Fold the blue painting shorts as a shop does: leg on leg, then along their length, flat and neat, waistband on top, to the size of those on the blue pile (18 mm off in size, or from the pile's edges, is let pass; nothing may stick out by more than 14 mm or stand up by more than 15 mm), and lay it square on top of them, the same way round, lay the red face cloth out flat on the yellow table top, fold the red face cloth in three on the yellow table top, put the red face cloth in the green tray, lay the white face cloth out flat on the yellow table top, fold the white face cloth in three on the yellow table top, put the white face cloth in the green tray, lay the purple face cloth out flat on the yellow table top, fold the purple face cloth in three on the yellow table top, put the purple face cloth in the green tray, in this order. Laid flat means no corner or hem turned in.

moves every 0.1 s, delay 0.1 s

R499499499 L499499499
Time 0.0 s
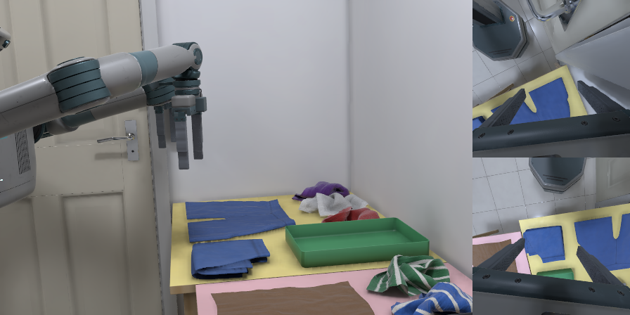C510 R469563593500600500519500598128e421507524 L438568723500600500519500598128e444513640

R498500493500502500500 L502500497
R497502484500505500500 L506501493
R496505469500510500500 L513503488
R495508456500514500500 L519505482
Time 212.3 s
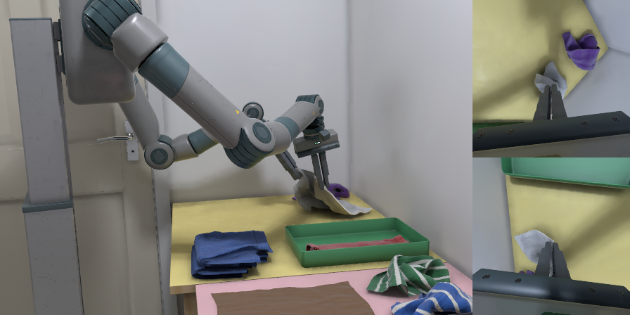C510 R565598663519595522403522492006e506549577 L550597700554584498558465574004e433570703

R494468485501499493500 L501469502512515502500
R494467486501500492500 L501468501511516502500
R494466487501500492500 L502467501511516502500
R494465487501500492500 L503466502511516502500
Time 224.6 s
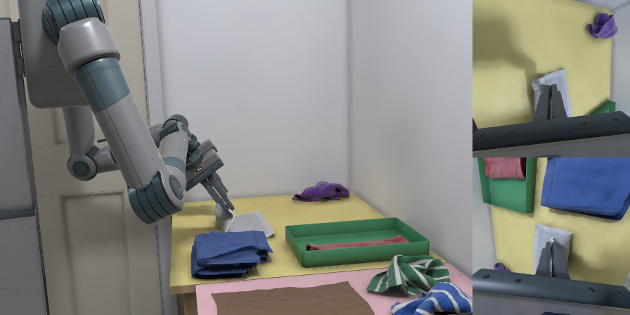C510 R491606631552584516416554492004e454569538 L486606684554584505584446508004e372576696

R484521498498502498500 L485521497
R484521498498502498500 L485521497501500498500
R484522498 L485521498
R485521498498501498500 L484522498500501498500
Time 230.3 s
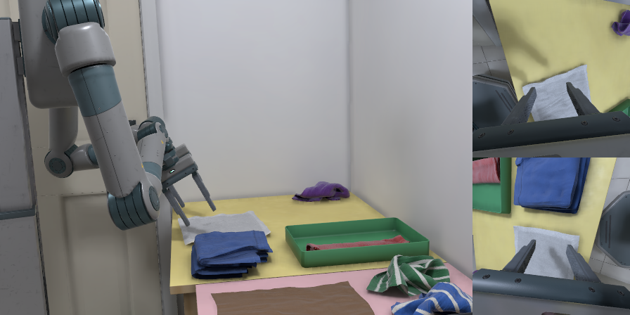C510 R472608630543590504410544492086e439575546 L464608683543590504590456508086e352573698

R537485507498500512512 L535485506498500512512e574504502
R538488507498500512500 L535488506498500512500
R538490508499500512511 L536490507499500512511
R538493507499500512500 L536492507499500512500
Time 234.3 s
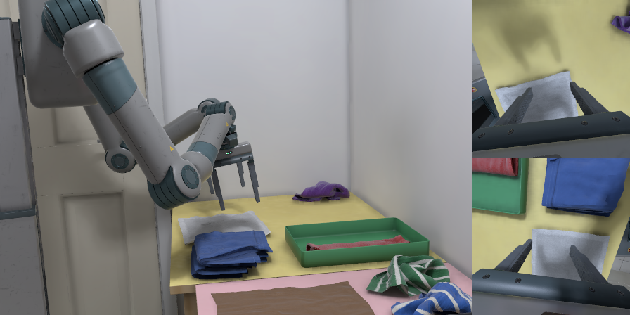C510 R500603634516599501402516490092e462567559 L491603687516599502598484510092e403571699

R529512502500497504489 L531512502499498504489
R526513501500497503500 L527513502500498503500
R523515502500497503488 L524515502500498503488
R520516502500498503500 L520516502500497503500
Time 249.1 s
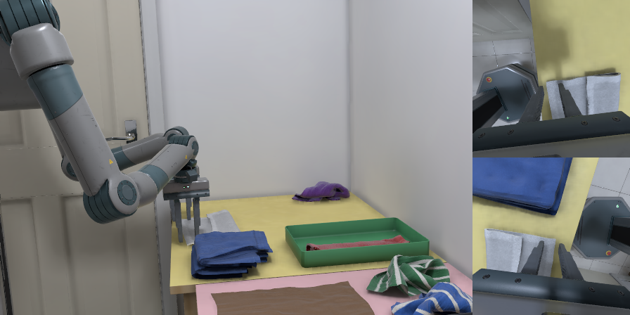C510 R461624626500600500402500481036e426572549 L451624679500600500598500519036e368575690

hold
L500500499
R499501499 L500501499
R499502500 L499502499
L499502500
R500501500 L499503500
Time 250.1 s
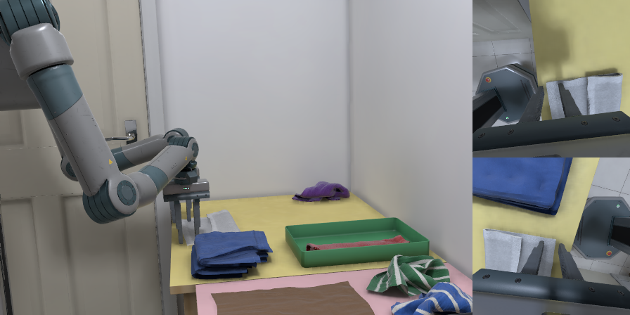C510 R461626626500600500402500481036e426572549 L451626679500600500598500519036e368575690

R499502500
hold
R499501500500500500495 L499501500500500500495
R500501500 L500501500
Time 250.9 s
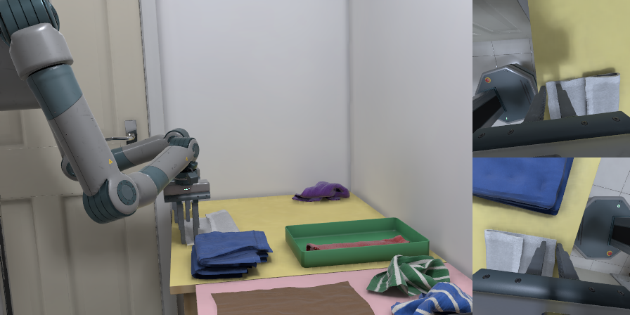C510 R462626626500600500402500481019e426572549 L451626679500600500598500519019e368575690

R503501500500500500496 L502501500500500500496
R503502500 L503501501
R503501500500500500495 L503501501500500500495
R503501500 L503501501
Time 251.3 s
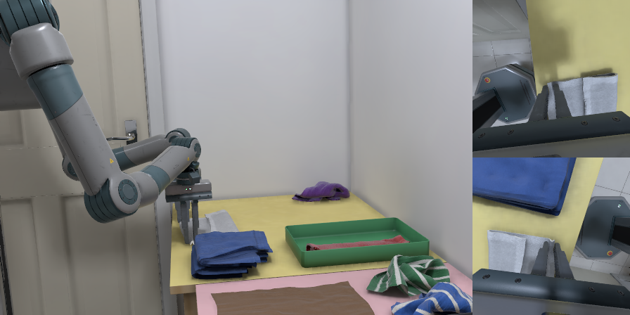C510 R463626626500600500402500481009e427572550 L452626679500600500598500519009e369575690

R503501500500500500497 L503501500500500500497
R503502500 L503501500
R503501500 L503501500
R503501500 L503501501
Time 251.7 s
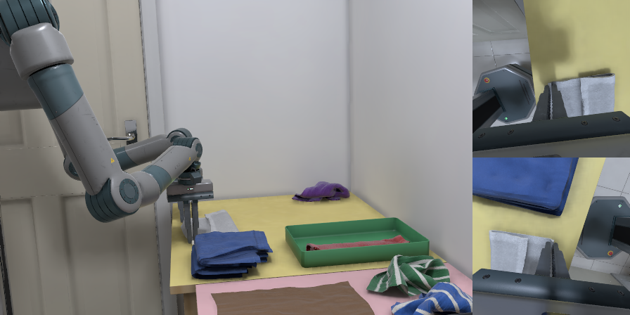C510 R464626626500600501402500481005e428572550 L454626680500600500598500519005e370574690

R504501500 L503502501
R503501500500500500490 L502501501500500500490
L501501500
hold
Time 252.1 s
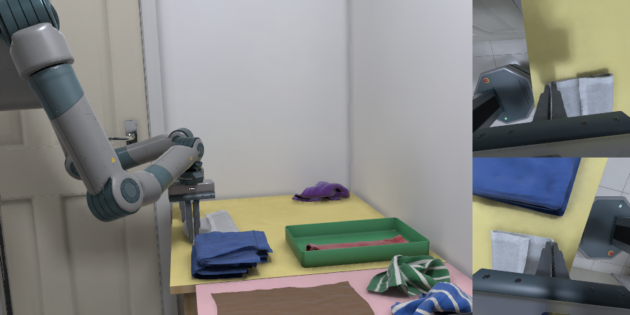C510 R465626626500600501402500481004e428571550 L455626680500600500598500518004e371574691

hold
R501497500499500501500 L501497500500499501500
R503493500 L503493501499499502500
R507487501499499503500 L506487501499499503500
R509482502499499504500 L509482502499500504500
R511479502498500505500 L512479502499500505500
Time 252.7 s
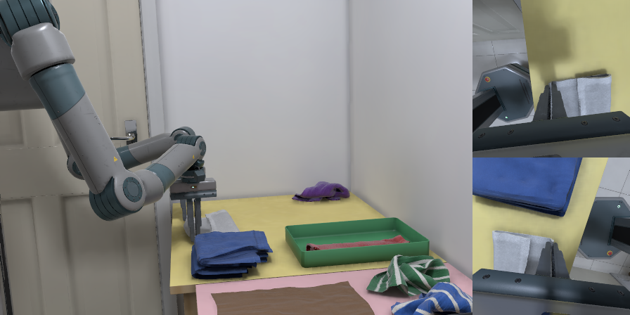C510 R466624626499600500402499481004e430571551 L456624680499600499598502519004e374574691

R513479503498500505500 L514479503499500506500
R515481503498500505500e525487511 L516480503499500506500
R518482504499500505500e532483507 L518482504499500506500e534486509
R519485503499500505500e536480504 L519485504499500505500e534482516
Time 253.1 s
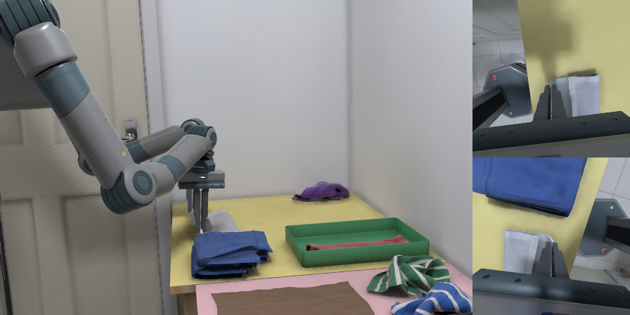C510 R470618627493600498402492481004e436568555 L460618681492600498598508519004e383571691

R520487504499500506500e536478504 L520488505499500505500e533480519
R519492504499500506500e535477505 L521492505498499505500e533480514
R520496504499500507500e534476506 L521495504498500506500
R521499504499500507500e533476507 L522499504498500507500
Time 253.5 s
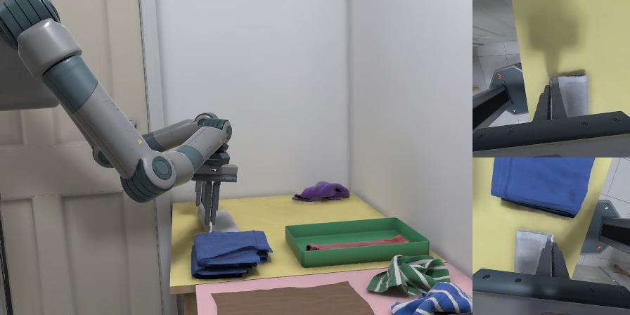C510 R477614629486599497403486481004e448561556 L467614682486599497597514519004e394565696

R522501504499500507500e531475510 L522501504499500507500
R522502504499500507500e525478514 L522503504499500507500
R520504504499500507500 L520504504499500506500
R518508504499500505500 L518508504499500505500
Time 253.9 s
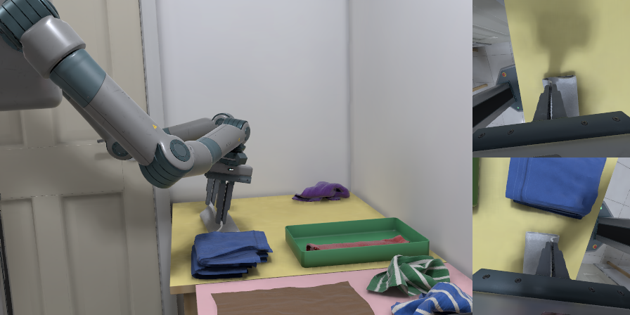C510 R485614630478597495404478481004e458553559 L475614684477597496595523519004e406559695

R516511503499500504500 L516511504499500504500
R513512502 L513512503
R509511502500500502500 L509511502500500502500
R505507501500500501500
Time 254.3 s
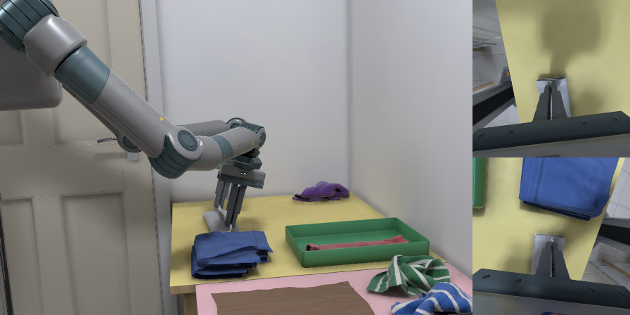C510 R491618631472596494406472482004e462549564 L481618685472596494594529518004e415553693

R502503500 L501503500
L500500500
hold
hold
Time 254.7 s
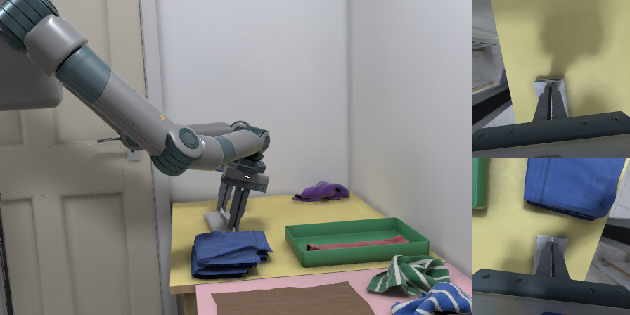C510 R492620632471596494406471482004e462549566 L483620685471596495594529519004e417551693

hold
R499498500500500500510 L499498499500500500510
R499497500500500500520 L499497499500499499520
R500496500501499499500 L500496500500499498500
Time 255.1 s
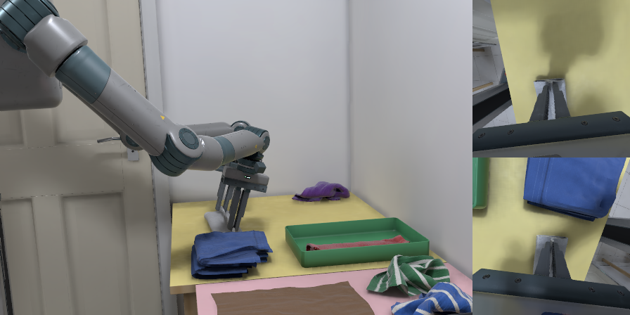C510 R492620631472596494406471482020e462549566 L483620685471596495594529519024e417551693

R501496500501499496504 L501496500500500496504
R504496500502500493500 L503496501501500493500
R506495501502500490500 L506495501502500490500
R508494502503500488500 L508494502503500488500
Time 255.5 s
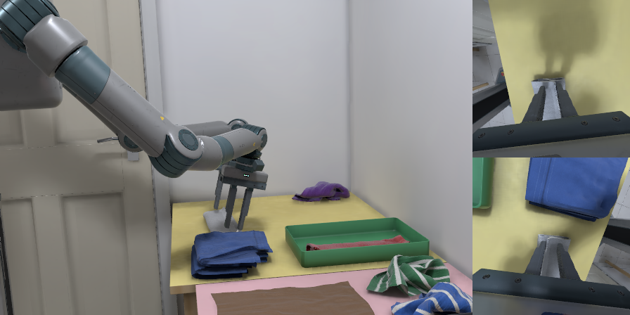C510 R493619632476597495405476481028e462549564 L484619685477597495595524519028e415553693

R509492503503500487508 L510492502503500487508
R510489502503500486500 L510489502503500486500
R510486501503499486508 L509486502503499486508
R505486501503493489500 L505486502503493489500
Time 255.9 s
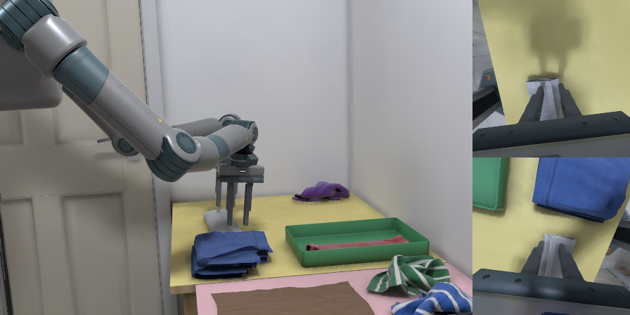C510 R497616632492600498402491480044e461550560 L487616686492600498598509520044e409556695

R501487499502486493508 L500487501502486493508
R497490498501480496500 L496490500501480496500
R497491498501478498508 L495492500500478498508
R496493498500478499500 L494493500500478499500
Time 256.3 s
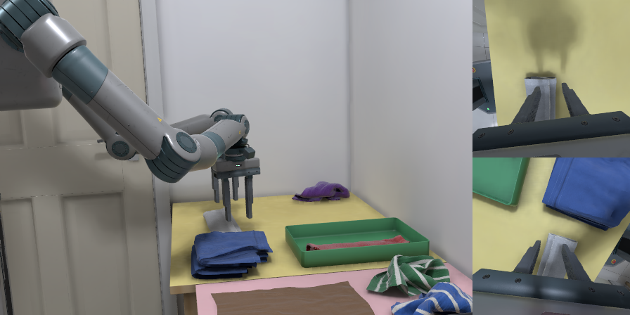C510 R498612632501600500406501465060e462550555 L488612686501600500594500535060e404560696

R496493497500478500508 L495493500500478499508
R495494498500478500500 L495493500500478499500
R496494497500478499508 L494494500500478500508
R496494498500478499500 L494495500500478500500
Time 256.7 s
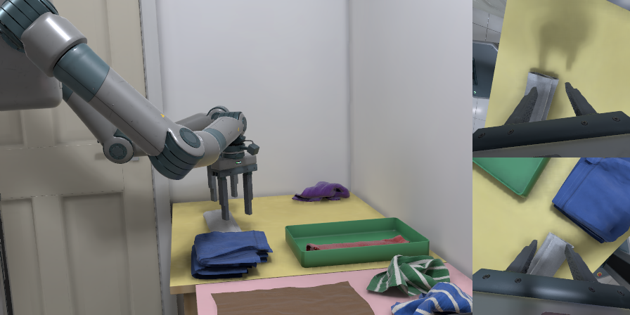C510 R496610632501600500419501442076e464548553 L486610687502600499581499558076e402562692

R496495498500478499508 L494495499500478500508
R495496498499478500500 L494496500500478499500
R495496497499478500508 L494496500500478499508e498505483
R496496497499478499500 L495497500500478499500
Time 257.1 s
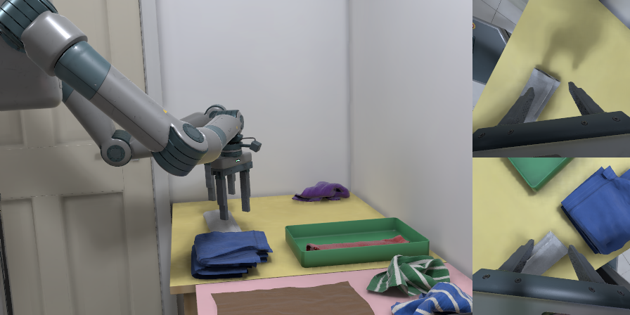C510 R495609631502600500436501423092e466545550 L484609687503600500563499577092e401564689

R496497497500478499508 L495497500500478500508
R496497498500478499500 L494498500500478500500
R496497498500478499500 L494497500500478499500
R496497498499478499500 L494498500500478499500
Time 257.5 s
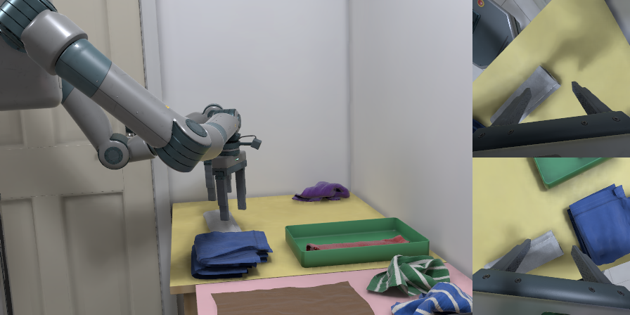C510 R494608630503600500459502409100e468543548 L483608687503600500541499591100e399565683

R495498497499478499500 L495498500500478499500
R495499498499478500500 L494498500499478499500
R495499498499478500500 L494499501499478499500
R496498499499478499500 L494499500499478499500
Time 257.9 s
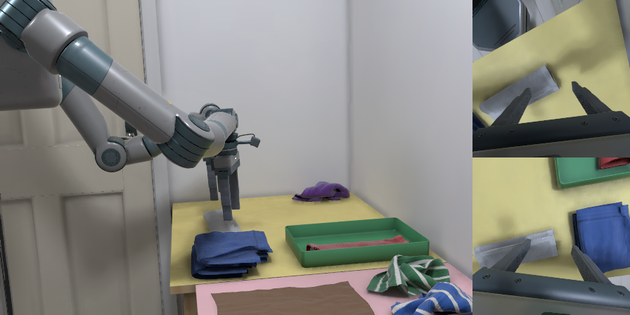C510 R493608629504600500483501401100e470540547 L481607687504600500516499599100e398567678

R496499498499478499500 L495499500500478499500
R496499497499478499500 L495499500500478499500
R496499497499479500500 L495499500499479500500
R497498499500485500500 L495499500499485500500
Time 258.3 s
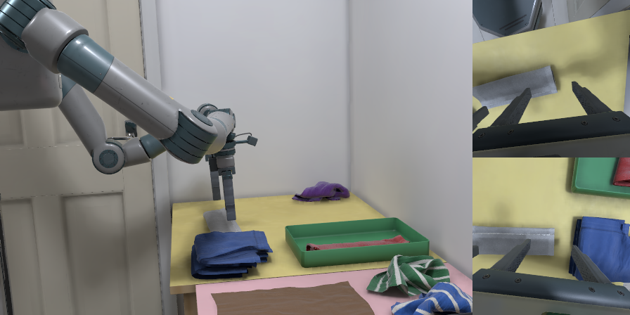C510 R492608629505600500509499400100e472538546 L480607687505600501491500600100e397568673

L497499500
R498499500 L498499500500497500500
hold
hold
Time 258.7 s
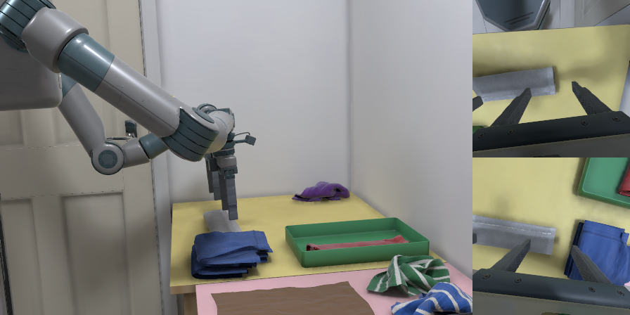C510 R491607629505600500519499402100e473537545 L479607687505600500480501598100e397568670

hold
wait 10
R499504500501500501484 L500504500499500500484
R498510499503500502460 L500510500497501501460
R497519499505500504469 L501519500494501502460
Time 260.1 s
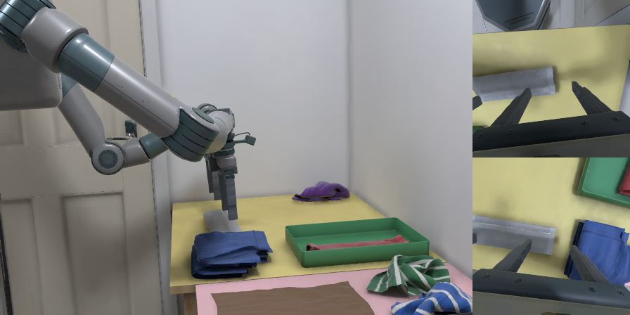C510 R491608629505600501519500402084e473537544 L479608687505600500480501598099e397568670

R497525499507500505488 L501525500492501503480
R498529500506500505500 L500529499494501502500
R498530500 L499529499
R499525500 L498525499
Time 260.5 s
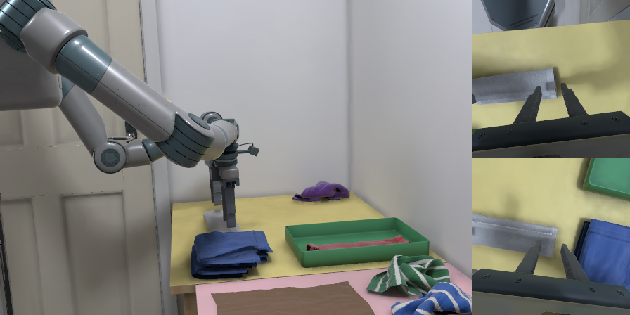C510 R491615628499600507519507402048e470540541 L480615687502600493481507598048e398567671

R498519500 L498519500
R499511500 L499511500
R499505500500500499497 L499505500500500500497
hold
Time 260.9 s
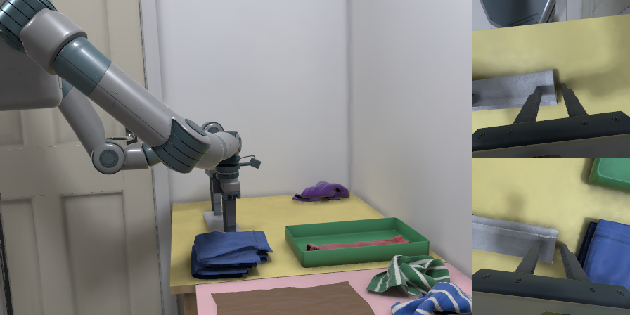C510 R490623628498600508519509402048e468542542 L479623687502600492482508598048e396568671

hold
hold
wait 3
R499500500 L499501500
R499501500
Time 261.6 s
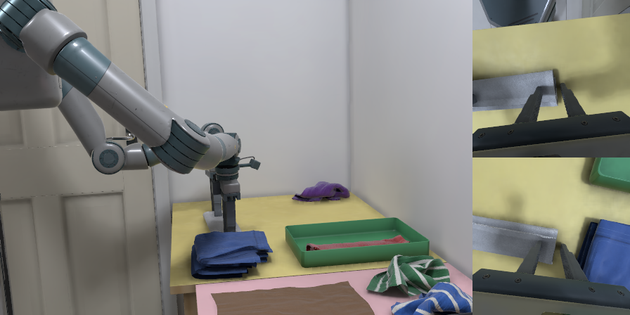C510 R490623628499600508519508402045e468543542 L480623687501600492482508598045e396568671

L499502500
R499501500 L499502500
hold
R499501500
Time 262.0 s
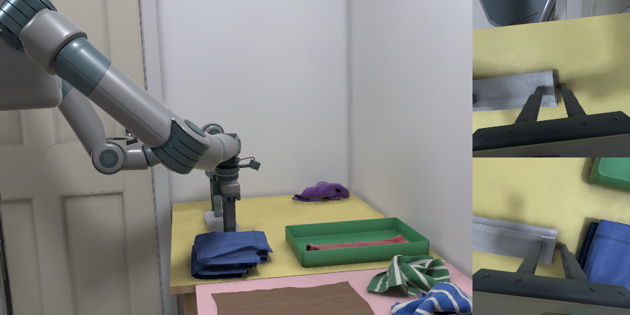C510 R490624628499600508519508402045e468543542 L480624687502600492482508598045e396568671

L499500500
R499501500 L499501500
R499501500
R499501500 L499501500
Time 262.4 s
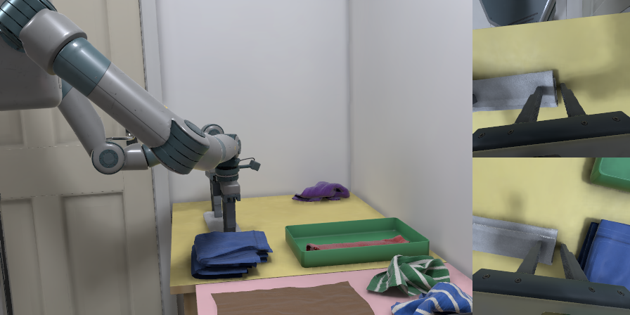C510 R490624628499600508519508402045e468543542 L480624687502600492482508598045e396568672

R499501500 L499501500
R499501500
R499501500 L499501500
R499501500
R499501500 L499502500
R499502501500500500495 L500501499500500500495
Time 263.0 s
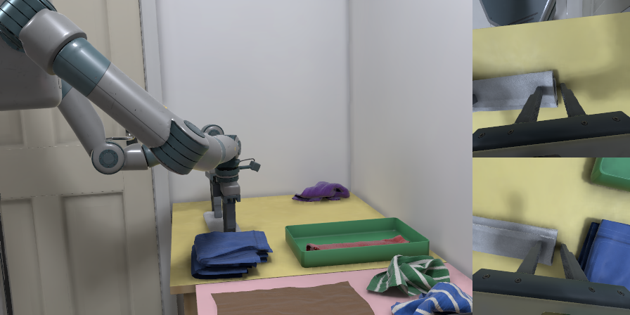C510 R490625628499600509519509402045e468543542 L480625687502600492482508598045e396568672

R499502502 L500501498
R499501502500500500494 L500501497500500500489
R499501503 L500501498
R499501502499500500493 L500501498501500500492
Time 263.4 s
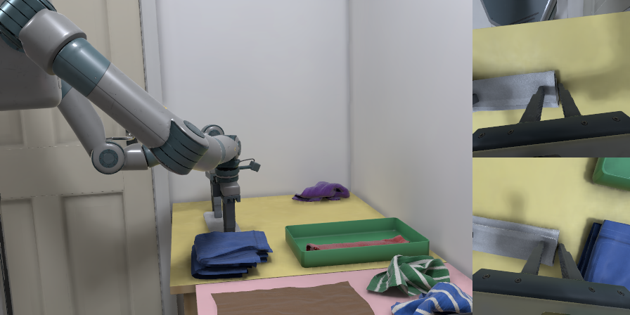C510 R490625629499600509519509402035e468543543 L480625686502600491482509598034e397568671

R499501503 L500501497
R499501502499500500491 L499502498501500500494
R498501503 L499502497
R498502502499500500494 L499501498500500500493
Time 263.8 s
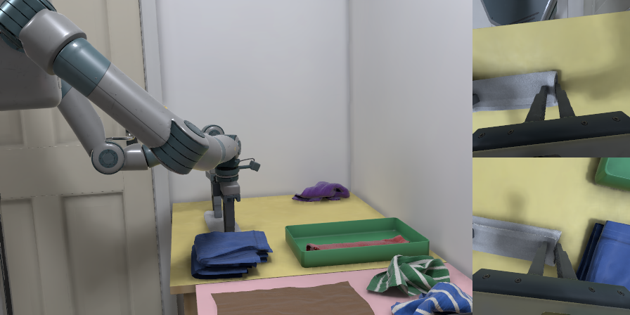C510 R490625630499600509519509402021e468543544 L480625685502600491482509598022e397568670

R498502503 L500501497
R499502503499500500493 L499502498500500500494
R498501503 L500502497
R499501502499500500495 L500502497501500500496
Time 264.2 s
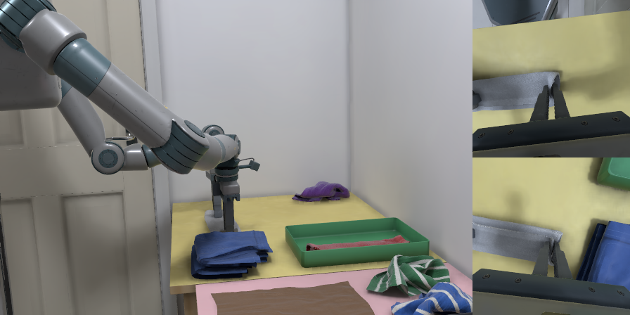C510 R490625632499600509519509402011e468543545 L480625684502600491482509598011e397568670

R498501503 L500501496
R498502503
R498502504 L499502496
L499501496
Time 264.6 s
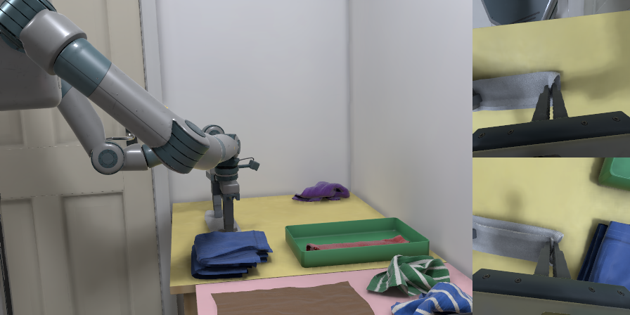C510 R490625632499600508519508402007e468543546 L480625683502600492482508598007e397568669

R499501503
hold
R499501501
hold
hold
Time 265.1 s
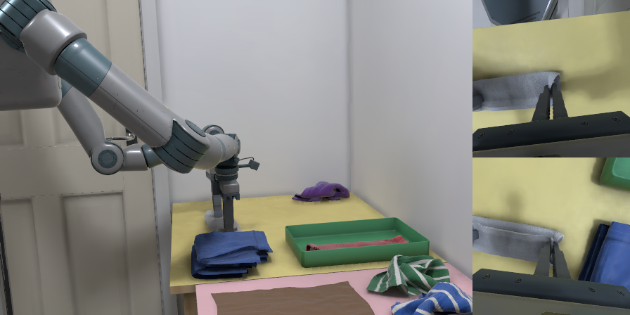C510 R490625633498600508519508402007e468543547 L480625682502600492482508598007e397568669

R498496500501501499500 L499497499
R498491500 L499491499499500499500
R498483500502501498500 L499484499499500498500
R499477501 L499478500498500497500
R500474500502501498500 L500475500
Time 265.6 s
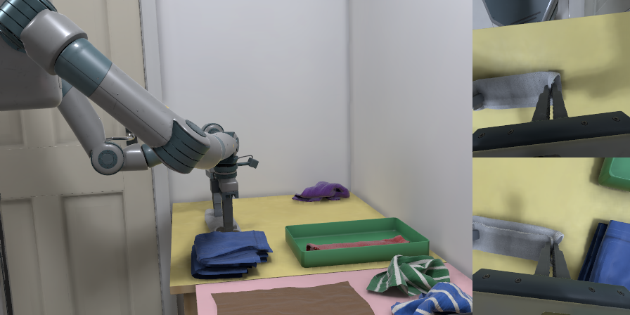C510 R489623633500600509519509402006e468543546 L480622682503600491482509598007e396568669

R500474500502502498500 L500475500499502497500
R500476499502505497500 L503476500499505496500
R501478499503507497500 L505478500500507496500
R502479499503509497500 L509479500500509495500
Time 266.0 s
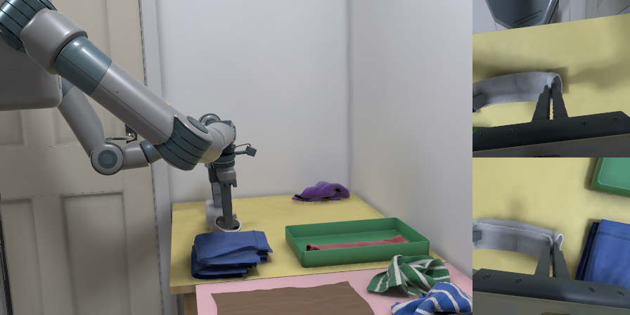C510 R490614633503599511516511402006e470541543 L481614682506599490484511598007e396568669

R502480499503510498500 L512480499500510495500
R503480499503510498500 L516480499500510495500
R503481498503510498500 L519481499500510495500
R504482498503510497500 L523482499500510495500
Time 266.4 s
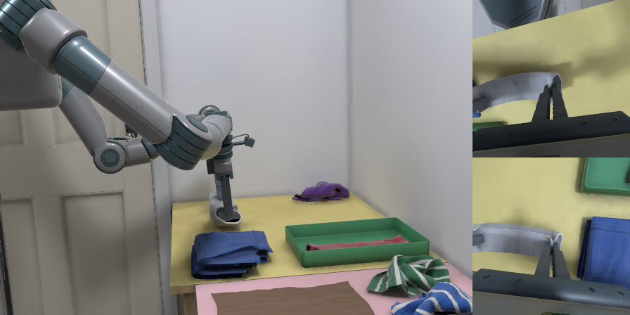C510 R491607633507599514506514401006e470540540 L485608682511599489496512599007e399567671

R505483497503510497500 L526482499500510495500
R505484497503510497500 L529484498500510494500
R506486497502510498500 L530485498500510494500
R505489498502508498500 L527488498500508495500
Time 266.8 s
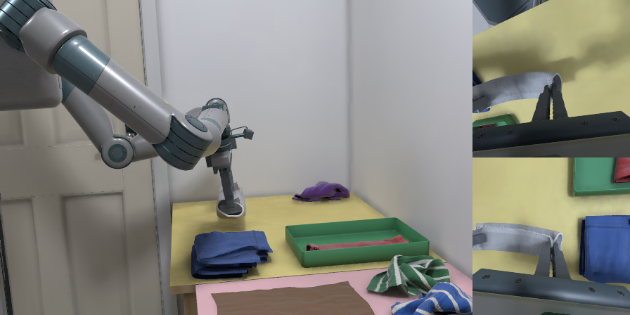C510 R493602632512598517495517402006e470540537 L493602681515598487508512599006e404564674

R504492498502506498500 L521491498500506496500
R502495499501504499500 L513495499500504498500
hold
L501498500500501499500
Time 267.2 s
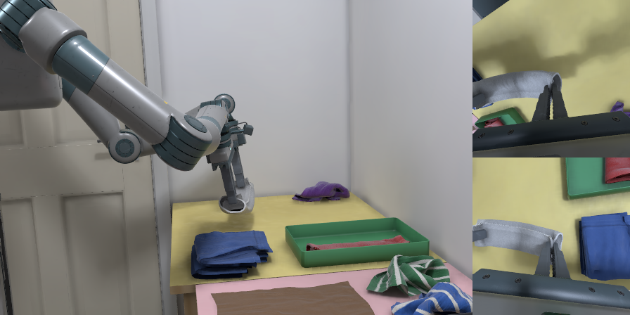C510 R494599631515597518488520403006e469540536 L502599680518597486516511598006e410560676

hold
hold
hold
B502501497
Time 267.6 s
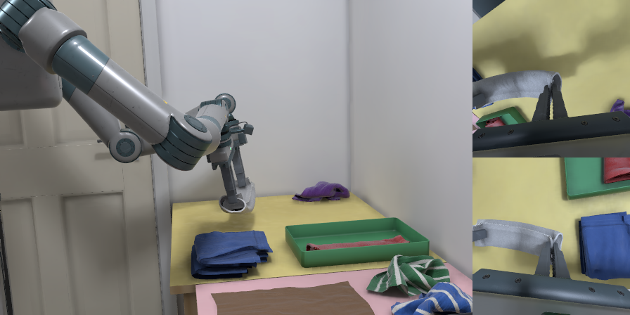C510 R495599631515597518487520403006e470540536 L502599680519597486517511598006e410560676

B508505488
R499499500 B517510476
B527515463
R501500502500500500500 B535519452
